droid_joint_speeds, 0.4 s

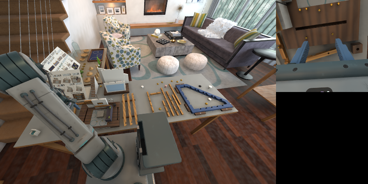R joints 47 32 0 113 -8 42 -37, 345 -338 98, -15 2 -99, 7 100 1, 60. Torso joints 511. Base. Head -97 49. Camera -86 72 740, -8 -66 -75, -99 12 0

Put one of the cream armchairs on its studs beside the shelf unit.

[-0.36, 0.47, -0.02, -0.81, 0.01, 0.55, 0.38, 0.46, 0.000, 0.000, 0.000, 0.000, 0.00, 0.00]
